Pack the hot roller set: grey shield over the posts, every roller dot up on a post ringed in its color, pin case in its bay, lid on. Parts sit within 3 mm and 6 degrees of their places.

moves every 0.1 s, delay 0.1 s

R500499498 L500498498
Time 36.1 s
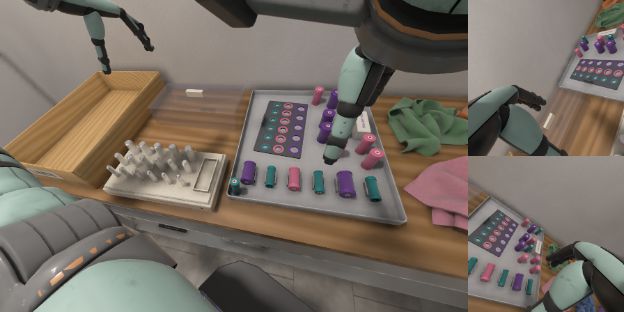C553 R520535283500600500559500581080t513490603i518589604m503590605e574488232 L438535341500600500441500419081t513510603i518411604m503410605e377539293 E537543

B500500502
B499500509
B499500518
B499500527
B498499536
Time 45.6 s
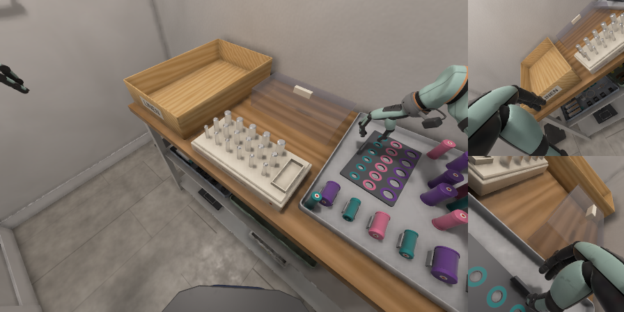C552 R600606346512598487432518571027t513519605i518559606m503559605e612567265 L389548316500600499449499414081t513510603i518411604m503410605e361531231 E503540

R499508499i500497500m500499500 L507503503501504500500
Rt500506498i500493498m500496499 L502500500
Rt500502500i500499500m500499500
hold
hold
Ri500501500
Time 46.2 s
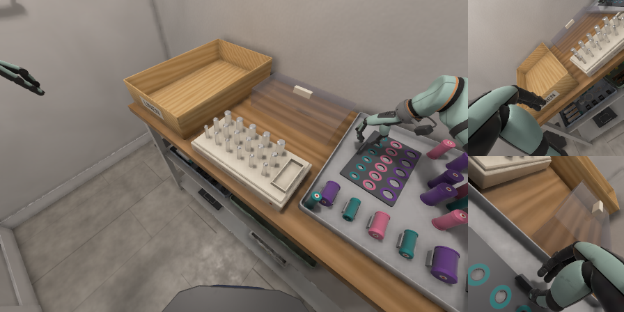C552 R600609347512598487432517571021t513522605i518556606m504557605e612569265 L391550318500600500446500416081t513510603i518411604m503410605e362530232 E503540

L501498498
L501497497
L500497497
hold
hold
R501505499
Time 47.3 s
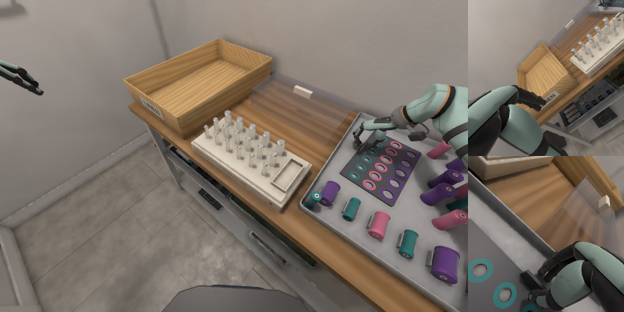C552 R600615347512598487432517571022t513522605i518556605m504557605e611572265 L391549317500600500446500416081t513510603i518411604m503410605e361531232 E503540

R500504498
hold
hold
Rt500504500i500497500m500497500
Rt500506500i500494500m500495500
Rt500506500m500495500
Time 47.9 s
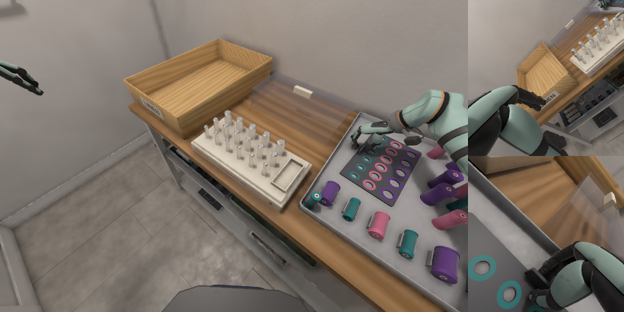C552 R600617347512598487432518571018t513524605i518555606m504555605e611573265 L391549317500600500446500416081t513510603i518411604m503410605e362531232 E503540

Rt500506500i500494500m500495500
Rt500505500i500494500m500495500
Rt500506500i500494500m500495500
Rt500506500i500493500m500494500
Rt500502499i500497499m500499499
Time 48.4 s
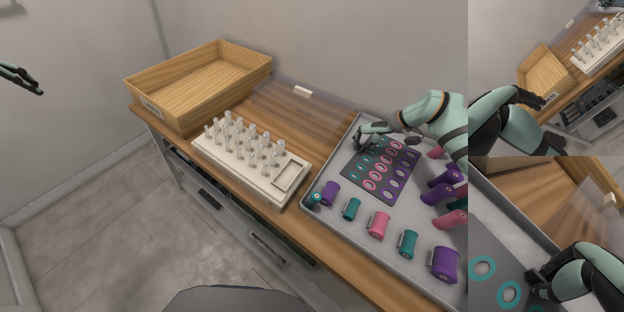C552 R600617347512598487432517571003t513532605i518547606m503548606e611573265 L391549317500600500446500416081t513510603i518411604m503410605e362531232 E503540

Rt501513495i499490496m500495497
Rt503525488i498484492m500492495
Rt504531482i498479488m501490494
Rm501491496
Rt503531482i495479489
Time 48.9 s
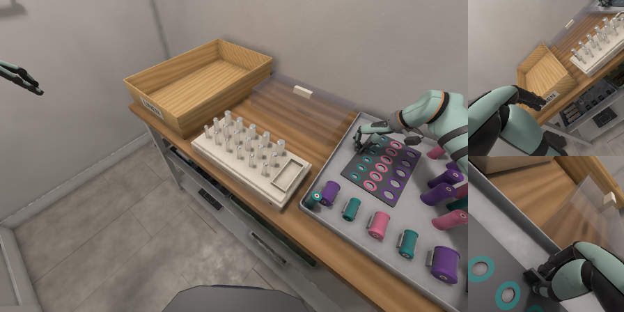C552 R600618347512598487432517571000t513533604i520545605m504545604e611573264 L391549317500600500446500416081t513510603i518411604m503410605e361531232 E503540

Rt504531483m500491496
hold
Rt506531483
hold
hold
Rt505531483
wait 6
R500488499
R500475499
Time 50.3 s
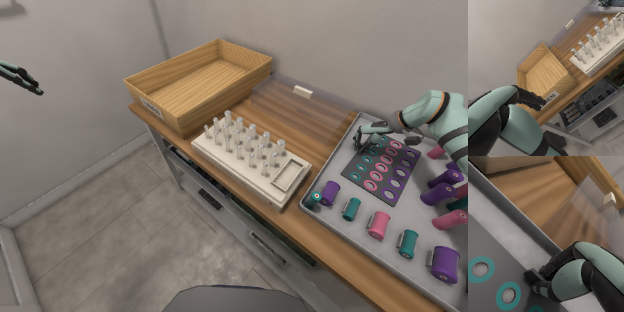C552 R600616347512599488432517571000t513533604i518545606m504545605e611572264 L391549317500600500446500416081t513510603i518411604m503410605e361531232 E503540

R500463499
R500453499
R500450498
R499453498
R493463498500499500500
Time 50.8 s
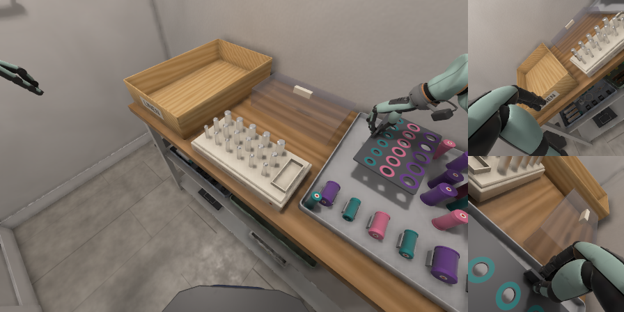C552 R600593347512599488432517571000t513533604i518545606m504545605e614560266 L391549317500600500446500416081t513510603i518411604m503410605e361531232 E503540

R486475498500496500500
R474487496500491500500
R462494495500487500500
R455497494499484500500
R453498493499482501500
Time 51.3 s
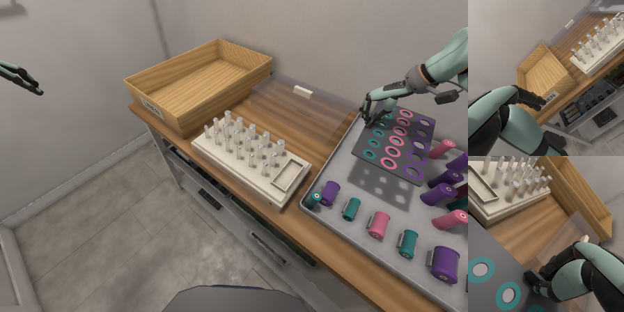C552 R584586345514598490420517557000t513533604i518545605m504545605e611558269 L391549317500600500446500416081t513510603i518411604m503410605e361531232 E503540

R453498492500482501500
R454498492500482500500
R455498491500482500500
R455498491500483500500
R456498491500483500500
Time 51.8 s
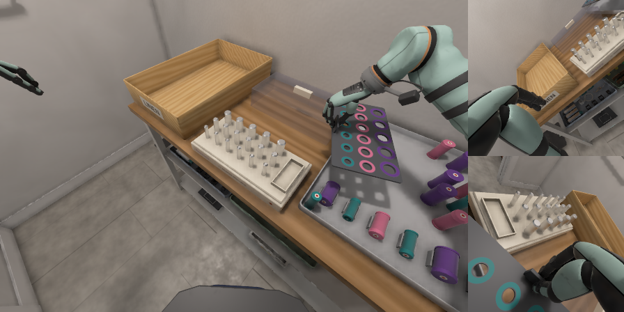C552 R558586341517598496405517527000t513533604i518545605m504545605e604559277 L391549317500600500446500416081t513510603i518411604m503410605e362531232 E503540

R457498491500482501500
R459498491499482501500
R460498491500483500500
R460498491500483500500
R460498491500483500500e472501517
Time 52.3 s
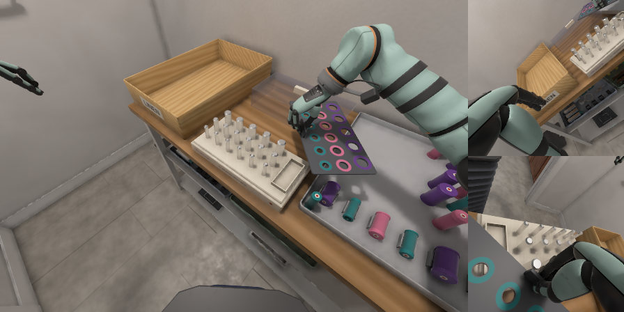C552 R535586337517599501402517493000t513533604i518545605m504545605e593558286 L391549317500600500446500416081t513510603i518411604m503410605e362531232 E503540

R462498491500483500500
R463498491500482500500
R463498491500482500500
R464498491500483501500
R465497492500483501500
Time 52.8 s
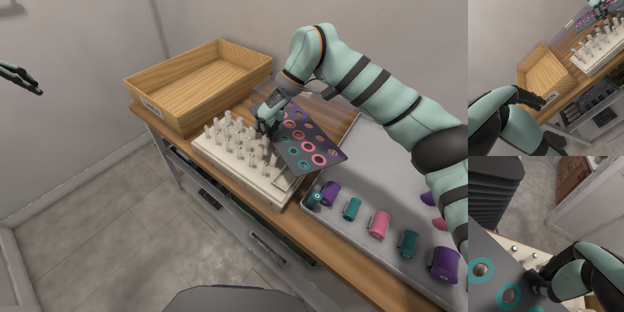C553 R513586333516599506410517461000t513533604i518545605m504545605e577556293 L391549317500600500446500416081t513510603i518411604m503410605e362531231 E503540

R465498492501483500500
R466498492501483500500
R467498493501482500500
R470498494500483500500
R473498494500485500500
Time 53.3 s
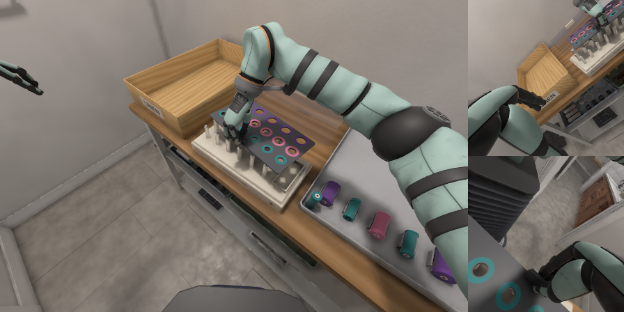C553 R494586330513599511428517433000t513533604i518545605m504545605e559551298 L391549317500600500446500416081t513510603i518411604m503410605e362531232 E503540

R480498495501489501500
R488498496501493501500
R495497498501497500500
hold
hold
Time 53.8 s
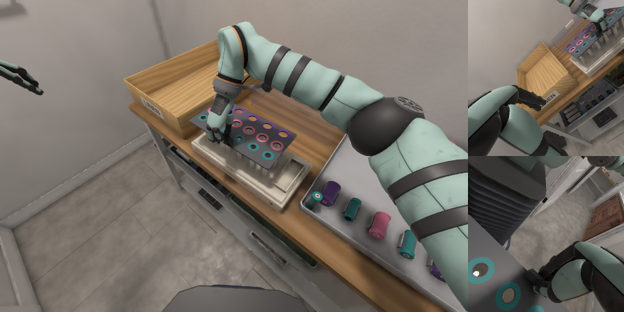C552 R488586329511599513436517425000t513533604i518545605m504545605e551549298 L391549317500600500446500416081t513510603i518411604m503410605e362531232 E503540

hold
hold
R502498498
hold
hold
hold
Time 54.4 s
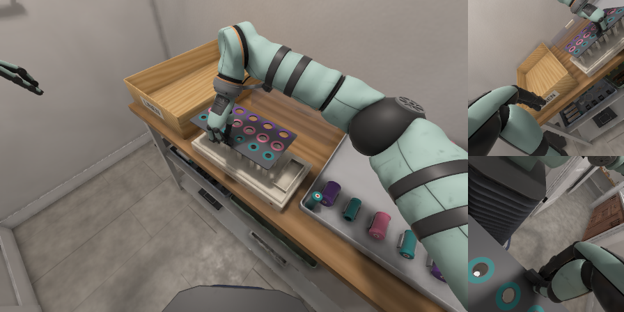C553 R488586329511599513436517425000t513533604i518545605m504545605e552549298 L391549317500600500446500416081t513510603i518411604m503410605e362531232 E503540

R501505498501501498500
R501512498502502497500
R501513499502501497500
R501509499502500498500
R501504498
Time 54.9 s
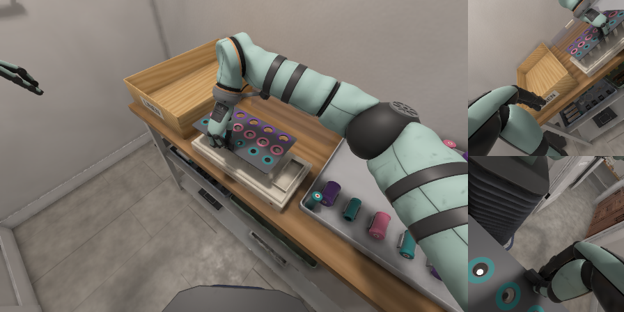C553 R488591329515598515436521426000t513533604i518545605m504545605e551551298 L391549317500600500446500416081t513510603i518411604m503410605e362531231 E503540

hold
hold
hold
R501501499500501500500
R500504499
R500505499
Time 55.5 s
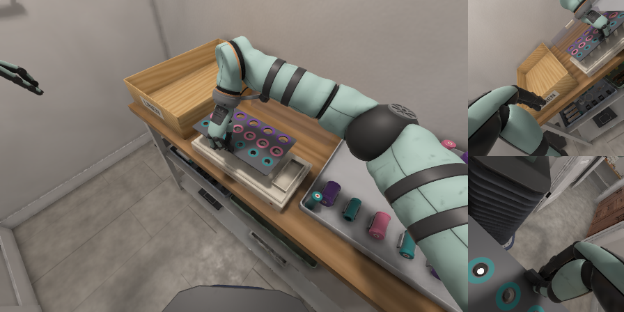C552 R488593329515598515435521427000t513533604i518545605m504545605e552553298 L391549317500600500446500416081t513510603i518411604m503410605e362531232 E503540

R501504499
R501504498
R501504498
hold
hold
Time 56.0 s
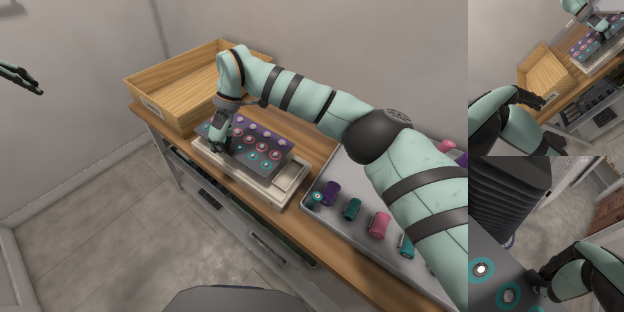C553 R488596329515598515435521427000t513533604i518545605m504545605e552554297 L391549317500600500446500416081t513510603i518411604m503410605e362531232 E503540

hold
R501505499
R501512499
R501515498
R501515498
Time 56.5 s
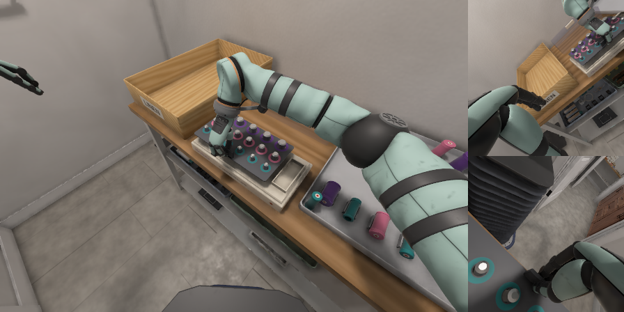C553 R488601329515598515435521427000t513533604i518545605m504545605e551557297 L391549317500600500446500416081t513510603i518411604m503410605e362531232 E503540

R501513499
R501510499e496511498
R501505498e497508498
R501501498
hold
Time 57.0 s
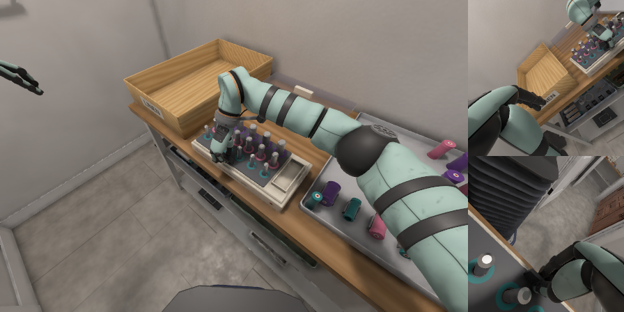C552 R488607329515598515435521427000t513533604i518544605m504545605e551561296 L391549317500600500446500416081t513510603i518411604m503410605e362531232 E503540

hold
Rt503517493i499489495m500495498
Rt500501500i500499500m500499500
Rt500499500i500501500m500501500
Rt500499500i499502500m500502500
R501499499t500499499i500502499m500503499
Rt500498500i500503500m500503500
Rt500494499i500507499m500506500
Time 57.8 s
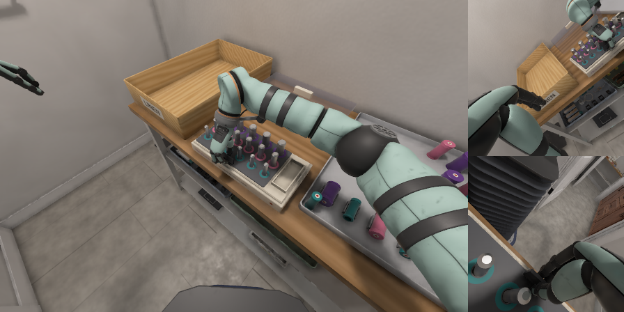C552 R488607329515598515435521427005t513530605i518547605m504548604e551561296 L391549317500600500446500416081t513510603i518411604m503410605e362531232 E503540

Rt500495500i500506500m499504501
Rt500497500
hold
hold
hold
R501493499t500501500
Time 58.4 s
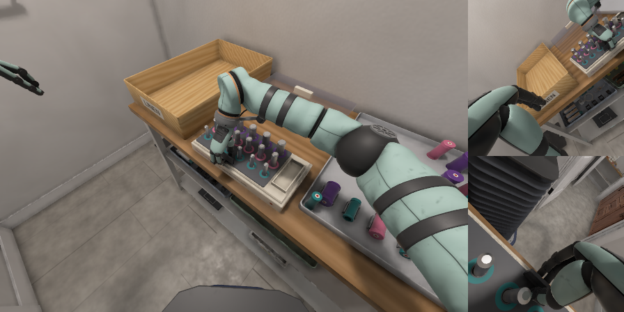C552 R488607329515598515435521427016t513525605i518553605m504553605e551561296 L391549317500600500446500416081t513510603i518411604m503410605e362531232 E503540

R501484499
R501476499
R501472498
R501468498
R501465499
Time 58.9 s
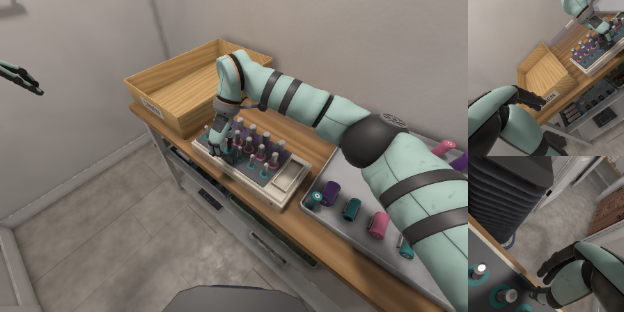C552 R488594329515598515435521427015t513526605i518553605m504553605e551554298 L391549317500600500446500416081t513510603i518411604m503410605e362531232 E503540

R501468499
R501476498
R501485499
R501493499
hold
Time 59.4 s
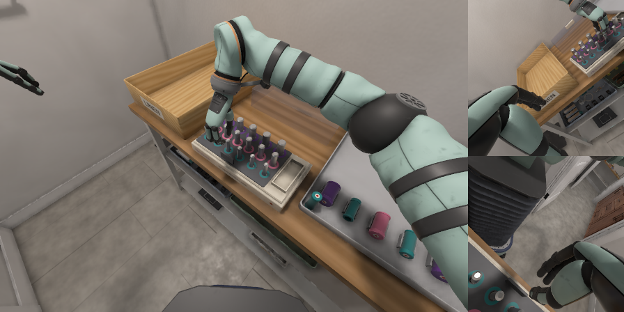C552 R488584329515598515435521427015t513526605i518553605m504553605e551547298 L391549317500600500446500416081t513510603i518411604m503410605e362531232 E503540

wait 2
Rt499496501i499505502m500498498
Rt499485502i498517503m500488488
Rt500473501i497527500m501483472
Rt501470498i496528497m502490466
Rt501478497m501496474
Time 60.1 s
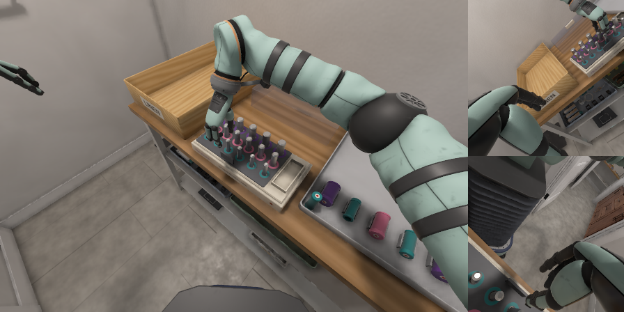C552 R488584329515598515435521427037t512506607i516575607m504537584e551547298 L391549317500600500446500416081t513510603i518411604m503410605e362531232 E503540

Rt500488497i498509497
Rm500499495
Rm500500496
hold
hold
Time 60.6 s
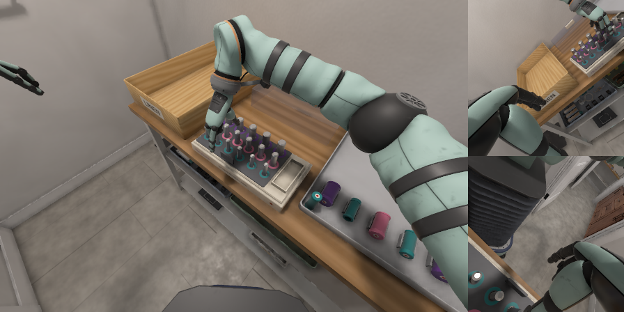C552 R488584329515598515435521427060t513490603i513589604m505536563e551547298 L391549317500600500446500416081t513510603i518411604m503410605e362531232 E503540

hold
hold
B500501500
B499510491
R501498499 B497524474
B496538459
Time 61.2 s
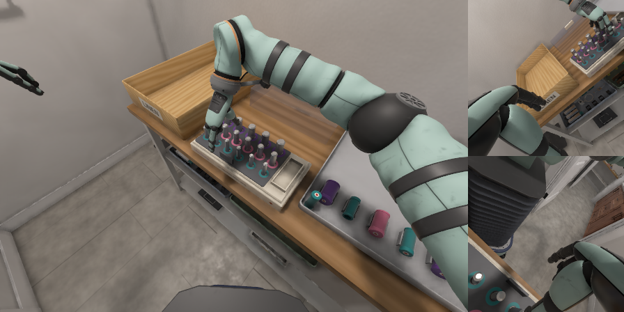C552 R487583329515598515435521427060t513489603i513589604m505536562e548547298 L391549317499600500446500416081t513510603i518411604m503410605e360531231 E503540

B496545452
B496544453
B496536462
B497521478
hold
